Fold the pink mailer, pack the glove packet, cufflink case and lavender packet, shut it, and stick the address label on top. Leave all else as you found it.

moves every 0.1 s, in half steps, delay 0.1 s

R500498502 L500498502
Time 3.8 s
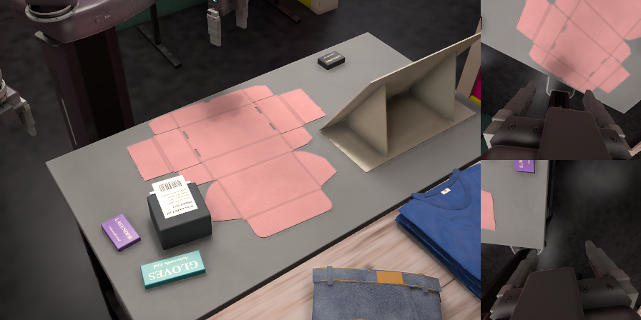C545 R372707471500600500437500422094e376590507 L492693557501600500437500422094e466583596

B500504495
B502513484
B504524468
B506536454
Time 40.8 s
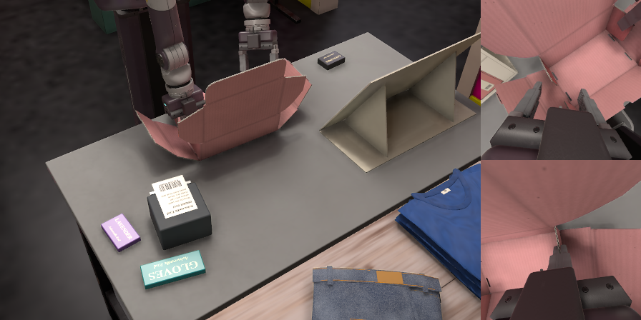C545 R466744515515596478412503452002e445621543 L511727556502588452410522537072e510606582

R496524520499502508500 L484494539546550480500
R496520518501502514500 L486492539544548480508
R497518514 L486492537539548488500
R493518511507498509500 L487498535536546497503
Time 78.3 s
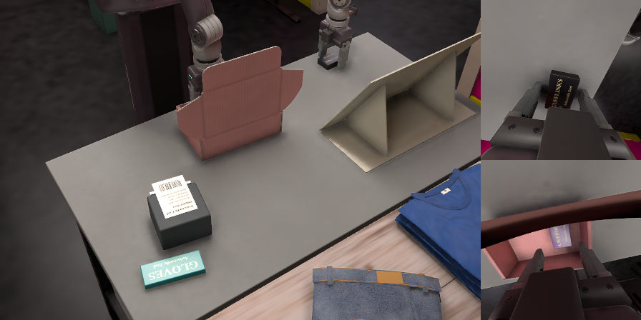C545 R478732531500600500411500454070e452613554 L572755616499600500440500580072e557630620

L498498500
L498498500500500498497
hold
L496498502500500500497
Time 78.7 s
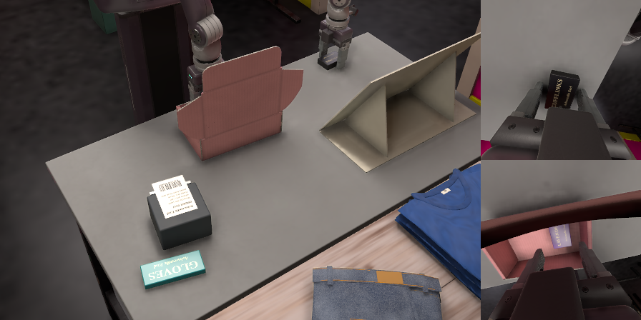C545 R478732531500600500411500454070e452613554 L572755616500600500440500580069e557630620

hold
L498498500500500500497
hold
L498498500500500500497
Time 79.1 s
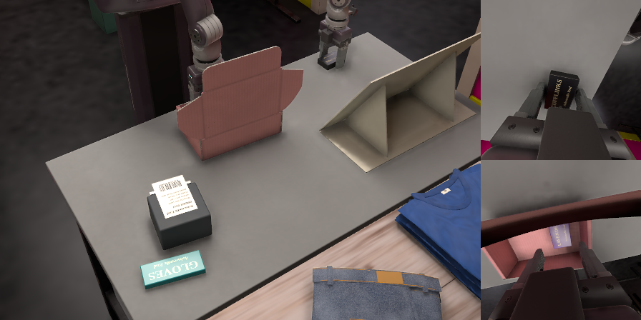C545 R478732531500600500411500454070e452613554 L572755616500600500440500580063e557630620

L498498502
L498498502500500500497
hold
L498498500500500500497
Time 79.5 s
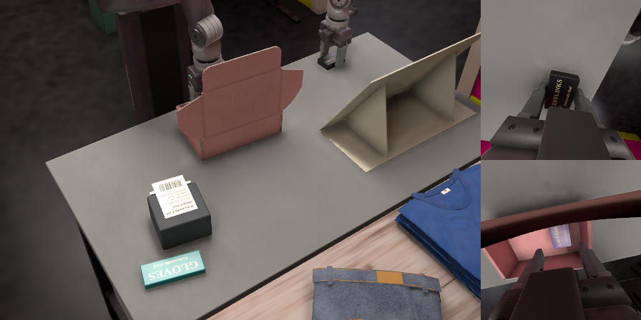C545 R478732531500600500411500454070e452613554 L572755616500600500440499580057e557630620

hold
L498496500500500498497
L498496502
L498498502500500500497
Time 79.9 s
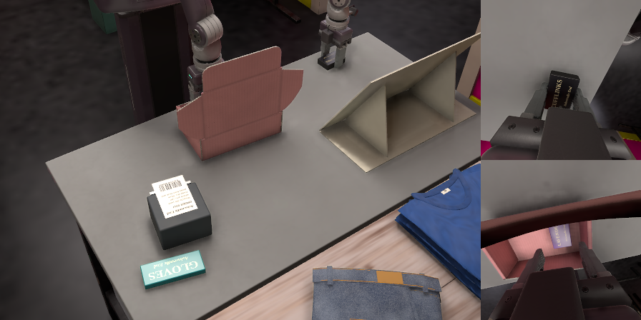C545 R478732531500600500411500454070e452613554 L572755616500600501440500580051e556629620

hold
hold
L498498500500500500497
hold
hold
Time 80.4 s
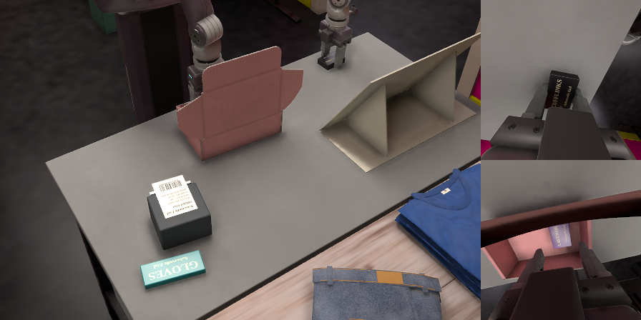C545 R478732531500600500411500454070e452613554 L572755616500600501440499580049e556629620

R451488487 L498464502
R404480473 L498436502
R383484467 L496450500
R381492466 L496480500
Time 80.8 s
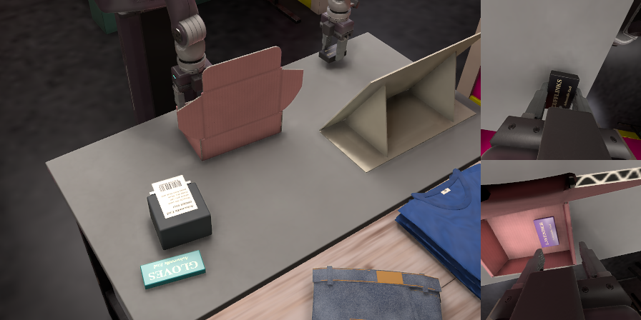C545 R462729526500600500411500454070e442609550 L572747616500600500440500580049e554622620

R385496467
R387498467
R382498469
R388498471
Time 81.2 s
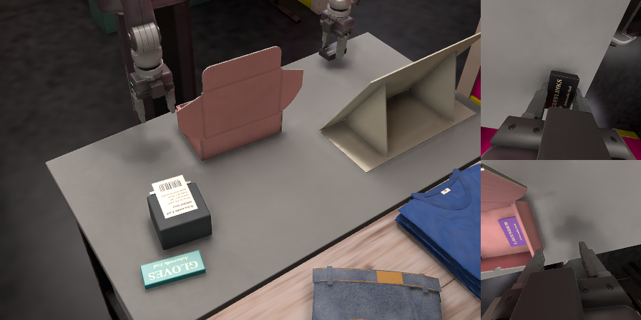C545 R438728519501600501411501454070e427607544 L572747616500600501440499580049e554621620

R427500483
R472500495
hold
L500500502
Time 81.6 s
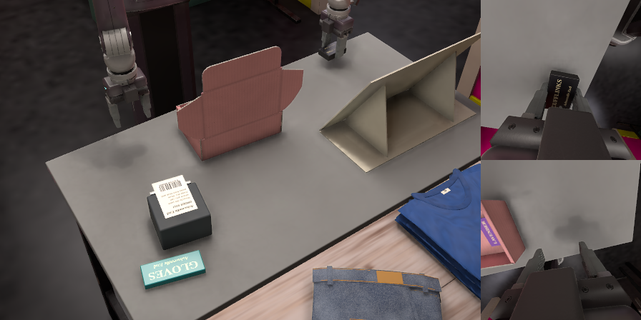C545 R429728517500600500411500454070e421606542 L572746616500600501440499580049e554621620

hold
R496500500
L496496502
hold
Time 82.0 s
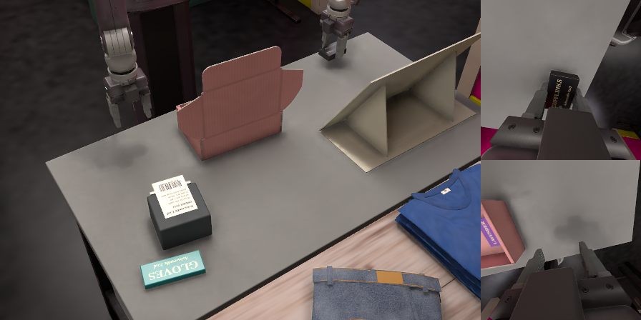C545 R429729517500600500411500454070e421607542 L571746616500600501440499580049e554621620

hold
L498498502
R498498502
hold
B503499501
B512494504
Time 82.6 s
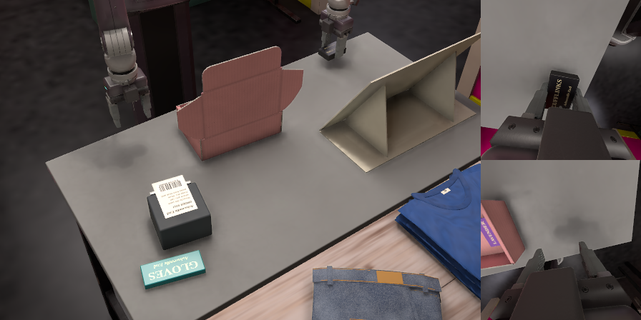C545 R429728517500600500411500454070e421606542 L571746616500600501440499580049e554621621

B525488508
B537483512
B547478515
B553476517
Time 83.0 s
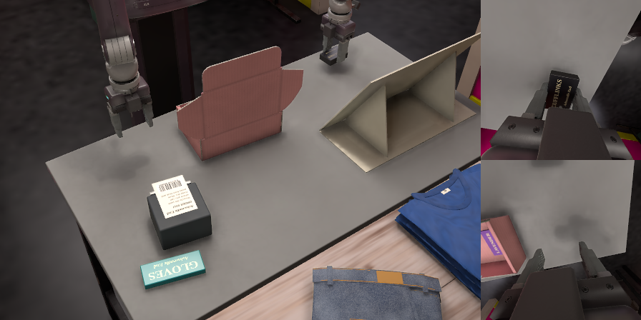C545 R432728504500600500412500452070e423607531 L572746607500600500438500578049e555621612

B554475517
B552476517
B546478515
B539482512
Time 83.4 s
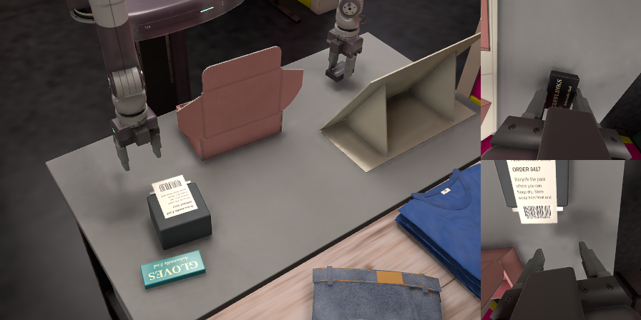C545 R440729477500600501415500447070e430606505 L574746587500600501434499575049e556621593

B527487509
B514494505
L499498508498500500500
L499498508
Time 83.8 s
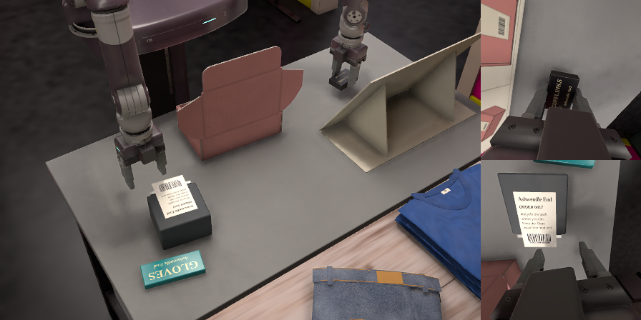C545 R444729466500600501416500445070e433606491 L575746579500600501432499574049e558621583

R500496504498500500500
hold
hold
hold
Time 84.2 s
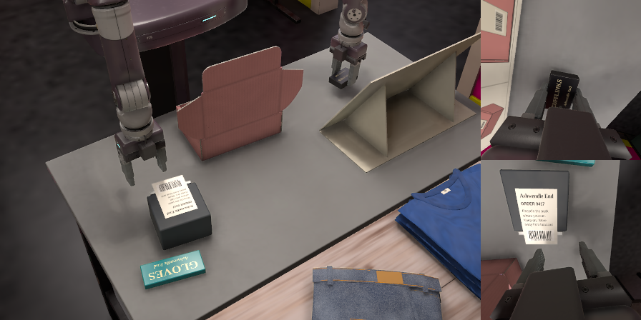C545 R444728467500600500416500445070e434606491 L575746580500600500432500574049e558621583

hold
R498498504
hold
hold
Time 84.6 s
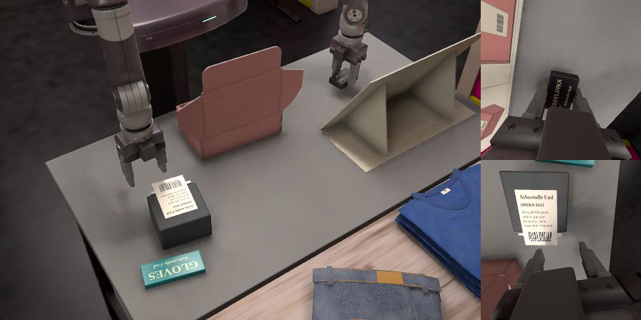C545 R444728467500600500416500445070e434606491 L575746580500600500432500573049e558621583

R504500484500490498500
R512498459499474494500
R517498443497462492500
R520498438497458492500
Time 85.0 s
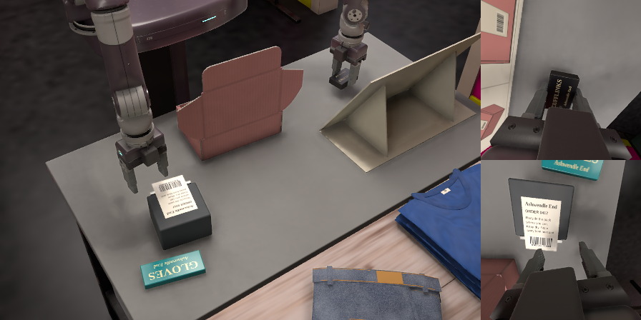C545 R447728460503600499427502432070e433608489 L575746580500600500432500574049e558621583

R525498428497454492500
R530498416495446489500
R533500407493438487500
R534500401493434487500
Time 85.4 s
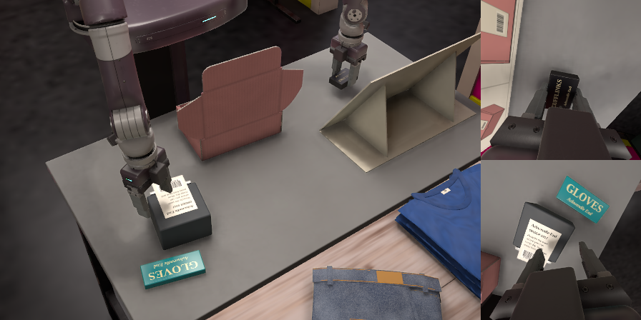C545 R453729442511599500459504409070e433616482 L575746580500600500432500574049e558621583

R531504407495434487500
R528514414495434485500
R522538436493434485500
R512566463493434485500
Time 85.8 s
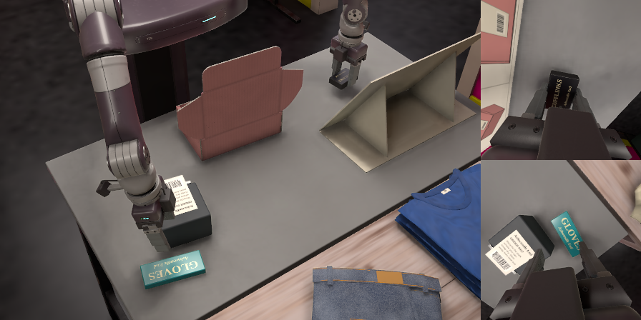C545 R460733424520598505509503400070e433633473 L575746580500600500432500574049e558621583

R503560486495452489500
R500530498496478496500
hold
hold
